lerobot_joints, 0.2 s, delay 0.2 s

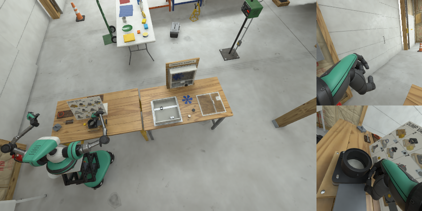R joints 74 81 -52 95 125 -80 -50, 475 -334 65, -12 14 -98, 41 91 8, 0, tips 18 35 105, 20 54 107, 7 44 74, -10 40 66, -22 39 59. L joints 149 62 -116 119 39 -92 114, 599 322 269, 67 18 -72, -38 -75 -54, 13, tips 17 -27 106, 17 -67 108, 6 -43 74, -9 -40 67, -21 -39 60. Torso joints 154. Base. Camera -328 -1144 1757, 45 -1 -89, -16 -99 -7
{"right_j1.pos": 74.3, "right_j2.pos": 81.0, "right_j3.pos": -51.5, "right_j4.pos": 95.5, "right_j5.pos": 124.9, "right_j6.pos": -80.5, "right_j7.pos": -50.0, "right_grip.pos": 0, "right_thumb_x.pos": 17.7, "right_thumb_y.pos": 34.7, "right_thumb_z.pos": 105.2, "right_index_x.pos": 19.5, "right_index_y.pos": 54.0, "right_index_z.pos": 107.4, "right_middle_x.pos": 6.7, "right_middle_y.pos": 43.9, "right_middle_z.pos": 74.2, "right_ring_x.pos": -9.6, "right_ring_y.pos": 40.0, "right_ring_z.pos": 65.5, "right_little_x.pos": -21.7, "right_little_y.pos": 39.2, "right_little_z.pos": 58.8, "left_j1.pos": 148.9, "left_j2.pos": 61.5, "left_j3.pos": -115.8, "left_j4.pos": 119.2, "left_j5.pos": 39.2, "left_j6.pos": -92.1, "left_j7.pos": 113.9, "left_grip.pos": 13, "left_thumb_x.pos": 17.3, "left_thumb_y.pos": -27.3, "left_thumb_z.pos": 106.5, "left_index_x.pos": 17.2, "left_index_y.pos": -66.6, "left_index_z.pos": 108.2, "left_middle_x.pos": 6.4, "left_middle_y.pos": -43.3, "left_middle_z.pos": 74.0, "left_ring_x.pos": -9.5, "left_ring_y.pos": -40.2, "left_ring_z.pos": 66.6, "left_little_x.pos": -21.4, "left_little_y.pos": -39.1, "left_little_z.pos": 59.8, "t1.pos": 154.3, "forward.pos": 0.0, "left.pos": 0.0, "turn_left.pos": 0.0}

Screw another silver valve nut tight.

{"right_j1.pos": 73.9, "right_j2.pos": 80.9, "right_j3.pos": -51.9, "right_j4.pos": 95.3, "right_j5.pos": 125.0, "right_j6.pos": -80.2, "right_j7.pos": -50.4, "right_grip.pos": 0, "right_thumb_x.pos": 19.7, "right_thumb_y.pos": 51.7, "right_thumb_z.pos": 96.2, "right_index_x.pos": 21.8, "right_index_y.pos": 39.9, "right_index_z.pos": 98.2, "right_middle_x.pos": 6.7, "right_middle_y.pos": 43.7, "right_middle_z.pos": 69.2, "right_ring_x.pos": -9.6, "right_ring_y.pos": 40.4, "right_ring_z.pos": 61.3, "right_little_x.pos": -20.6, "right_little_y.pos": 40.2, "right_little_z.pos": 55.8, "left_j1.pos": 148.9, "left_j2.pos": 61.2, "left_j3.pos": -115.8, "left_j4.pos": 118.9, "left_j5.pos": 39.3, "left_j6.pos": -92.1, "left_j7.pos": 114.0, "left_grip.pos": 13, "left_thumb_x.pos": 17.2, "left_thumb_y.pos": -27.4, "left_thumb_z.pos": 106.4, "left_index_x.pos": 17.8, "left_index_y.pos": -66.9, "left_index_z.pos": 107.6, "left_middle_x.pos": 6.3, "left_middle_y.pos": -43.3, "left_middle_z.pos": 74.4, "left_ring_x.pos": -9.5, "left_ring_y.pos": -40.3, "left_ring_z.pos": 66.5, "left_little_x.pos": -21.2, "left_little_y.pos": -39.0, "left_little_z.pos": 60.0, "t1.pos": 154.0, "forward.pos": 0.0, "left.pos": -0.1, "turn_left.pos": 0.0}
